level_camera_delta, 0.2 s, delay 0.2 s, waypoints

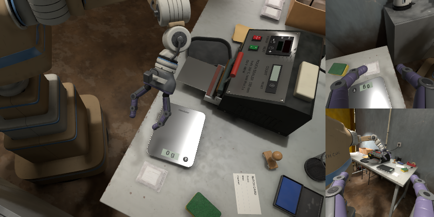R -595 497 215, 96 7 29, 29 -6 -96, 126, tips 0 -74 146, 0 74 147. L -23 602 275, -33 62 -71, -84 15 52, 61, tips 0 44 146, 0 -34 147. Camera 798, 4 89 46, 100 -4 0

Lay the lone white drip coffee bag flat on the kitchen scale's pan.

R500500500500500500500 L499522476507496504489t500492500i500506500
